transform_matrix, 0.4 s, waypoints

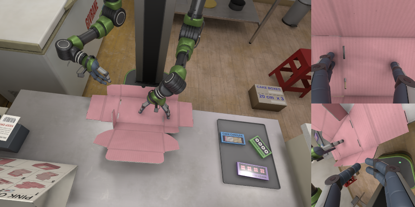R 422 -196 873, 17 62 -76, -25 -72 -64, 10, tips 0 -14 146, 12 13 147, -12 13 147. L 541 69 797, 18 1 -98, -4 -100 -2, 126, tips 0 75 145, 12 -74 147, -12 -75 147. Base. Camera 984 46 1624, -52 2 -85, -9 99 8
right matrix: 0.953 -0.251 0.168 0.422 -0.300 -0.722 0.624 -0.196 -0.036 -0.645 -0.763 0.873; gripper: 0.010; thumb: 0.000 -0.014 0.146; index: 0.012 0.013 0.147; middle: -0.012 0.013 0.147
left matrix: 0.983 -0.040 0.178 0.541 -0.043 -0.999 0.011 0.069 0.177 -0.019 -0.984 0.797; gripper: 0.126; thumb: 0.000 0.075 0.145; index: 0.012 -0.074 0.147; middle: -0.012 -0.075 0.147
base: 0.000 0.000 0.000

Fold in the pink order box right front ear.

right matrix: 0.970 -0.177 0.165 0.389 -0.238 -0.821 0.519 -0.174 0.043 -0.543 -0.838 0.820; thumb: 0.000 -0.015 0.145; middle: -0.012 0.013 0.146
left matrix: 0.983 -0.050 0.174 0.539 -0.053 -0.999 0.013 0.070 0.173 -0.022 -0.985 0.785; gripper: 0.117; thumb: 0.000 0.065 0.149; index: 0.012 -0.073 0.147; middle: -0.012 -0.053 0.153
